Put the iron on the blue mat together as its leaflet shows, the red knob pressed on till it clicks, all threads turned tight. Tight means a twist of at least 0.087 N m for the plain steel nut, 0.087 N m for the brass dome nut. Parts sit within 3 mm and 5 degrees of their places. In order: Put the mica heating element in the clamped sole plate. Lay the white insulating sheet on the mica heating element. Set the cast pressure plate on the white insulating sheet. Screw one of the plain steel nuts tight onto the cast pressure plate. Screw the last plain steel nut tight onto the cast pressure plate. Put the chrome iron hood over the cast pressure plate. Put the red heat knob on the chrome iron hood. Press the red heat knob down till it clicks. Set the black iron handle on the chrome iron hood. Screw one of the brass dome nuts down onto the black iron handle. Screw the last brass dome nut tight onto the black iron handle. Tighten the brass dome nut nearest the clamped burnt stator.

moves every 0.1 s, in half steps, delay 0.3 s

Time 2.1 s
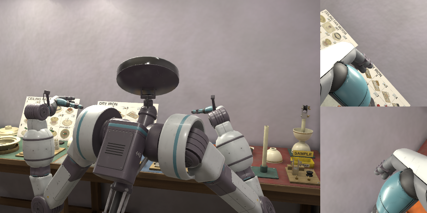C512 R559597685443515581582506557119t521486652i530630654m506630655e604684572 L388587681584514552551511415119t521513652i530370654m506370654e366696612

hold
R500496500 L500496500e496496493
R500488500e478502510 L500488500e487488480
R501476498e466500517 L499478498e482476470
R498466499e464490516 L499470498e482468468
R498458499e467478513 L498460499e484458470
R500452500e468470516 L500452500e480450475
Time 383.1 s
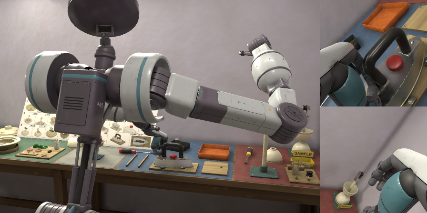C512 R639550659527593526567462564046t522525653i534591655m509591654e610576534 L499655675500600500433500426000t527453633i528436635m509446589e372564677

hold
L489510507500498500500t498497499i500503499
L491508508499496502500t499499500i500501500
L491508508499496502500t500501500i500500499
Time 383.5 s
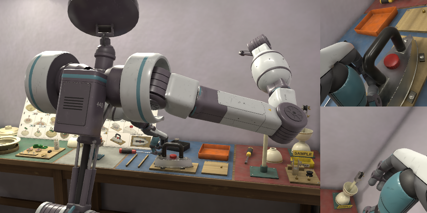C512 R639550660527593526567462564046t522525653i534591655m509591654e610576534 L499655675500600500427500431000t527453633i528435635m509446589e371563677

L491508508500490500500i500499500
L490508505500460500500t500501500
L496506499500428500500t500501500i500499500e546546499
L502504494500412500500t500503500i499497500
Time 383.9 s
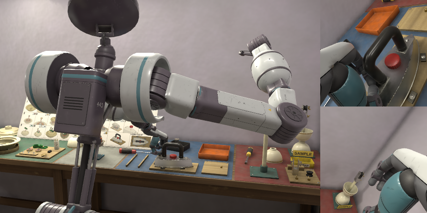C512 R639550660527593526567462564046t522525653i534591655m509591654e610576534 L498656676500600500431500428000t527454633i528434635m509446589e371563676

L504502493502410501500t499508500i498490501m500500501e582550499
L502502492501410502500t499508500m500500502e590550498
L504502495501414502500t498501500i500502500m499499503e586550492
L501504496501444504500t498499500i500505500
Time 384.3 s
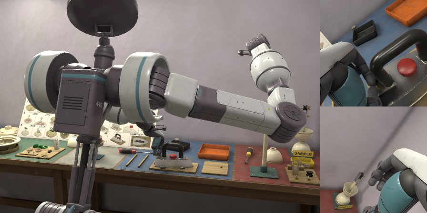C512 R639550660527593526567462564046t522525653i534591655m509591654e610576534 L497656675501600499483499402000t526457633i527430635m509446590e382574676

L501502498503478505500t499499500i501505500
L499502498501496502500i501505500m500500501
L501502498500502500500t500496499i500503499
Lt500494499i500503498m500500498
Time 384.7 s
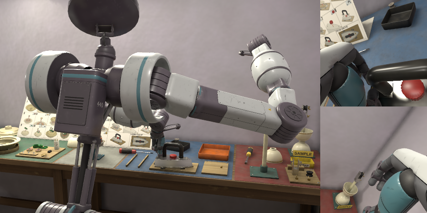C512 R639550660527593526567462564046t522525653i534591655m509591654e610576534 L497657675500600500524500403001t524460633i527430636m508445592e393581675

Lt500493498i500503497m500500497
Li501503498m500500497
Lt501494498i501504498m500500498
Lm500500498
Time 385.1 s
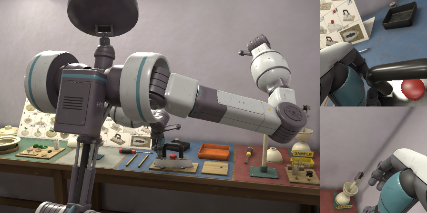C512 R639550660527593526567462564046t522525653i534591655m509591654e610576534 L497657675500600499523499403000t524457633i528433635m508445590e393581675

Lt501493498i501505498
Lt501492497i501506497
Lm500500499
Lt501491496i501507496
Li501508496
Lt501490496m500500499
hold
Lt502489495i502509495
hold
Lt502488494i502510494m500500499
hold
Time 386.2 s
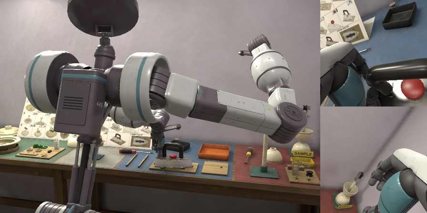C512 R639550660527593526567462564046t522525653i534591655m509591654e610576534 L497656675500600500523500403000t524457633i528433635m508445586e394581675

Lt502487494i502511494
hold
Lt502486493i502512493m500500499
hold
Lt502484492i502513492
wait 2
Lt503483491i498513491m500500499
hold
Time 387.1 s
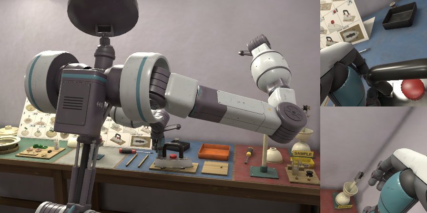C512 R639550660527593526567462564046t522525653i534591655m509591654e610576534 L497656675500600500523500403000t524457633i531434635m508445585e393581675

Lt505482490i498514490
hold
hold
Lt505480489i504516489m500500499
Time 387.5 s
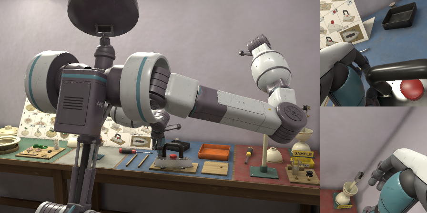C512 R639550660527593526567462564046t522525653i534591655m509591654e610576534 L498656675500600500523500403000t523457633i527433636m509445584e394581675

L499502502500502500500
L500502500500514500500i504517489
L502500501500524500500t505479488i504518488m500500499
L502500501500530500500
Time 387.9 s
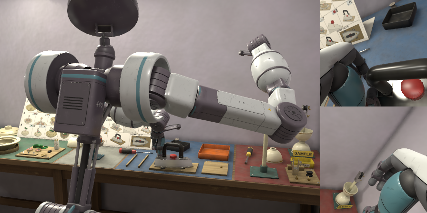C512 R639550660527593526567462564046t522525653i534591655m509591654e610576534 L497656675500600500523499403000t524457633i527433636m509445584e393581675

L504500501500532500500e477476506
L504500501500530500500t503478487i504519487m500500499
L504500501500528500500
L502500501500518500500t503477486i504520486
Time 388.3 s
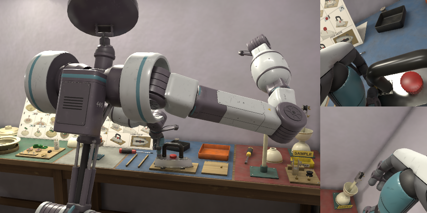C512 R639550660527593526567462564046t522525653i534591655m509591654e610576534 L497656675500600500502500400000t525457633i527433636m509445583e389577676

hold
Lt503476485i504521485m500500499
hold
L504500499500504500500t503475484i504522484
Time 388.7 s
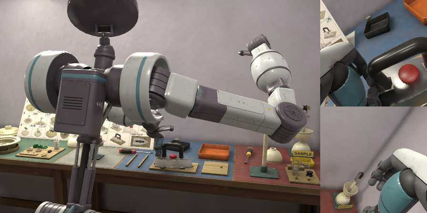C512 R639550660527593526567462564046t522525653i534591655m509591654e610576534 L497656675500600500489500401000t525456634i528433636m509445582e385575676

L504500499500514500500
L504500499498524499500t504474484i505523483
L504500501498530499500e476478503
L504500501500532500500t503473483i505524482m500499499
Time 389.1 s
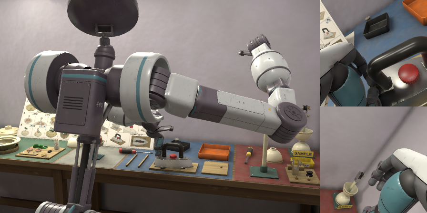C512 R639550660527593526567462564046t522525653i534591655m509591654e610576534 L497656675499600500487500401000t525456634i528433636m509445581e384575676

L504500499500532500500
L504500499498530499500t503472482i506525481
L504500499499520498500
L502500499
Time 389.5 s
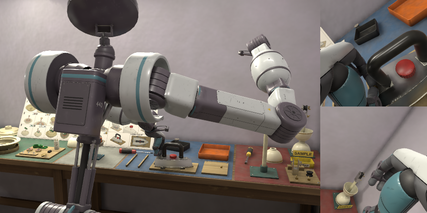C512 R639550660527593526567462564046t522525653i534591655m509591654e610576534 L498656675499600500463500407000t526456634i527432636m509444581e379571676

Lt503471480i506526479m500500499
hold
L502500499500502500500
L504500499500514500500t504470479i507527478m500500499e498486501
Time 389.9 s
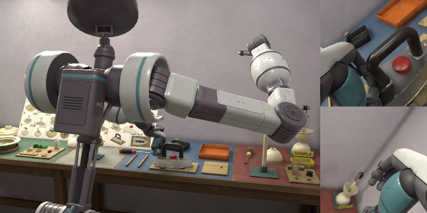C512 R639550660527593526567462564046t522525653i534591655m509591654e610576534 L498656675500600500455500411000t526456634i527432636m509444580e376570676

L504500499499526502500
L504500499499530502500
L504502499498530499500
L504502499498532499500
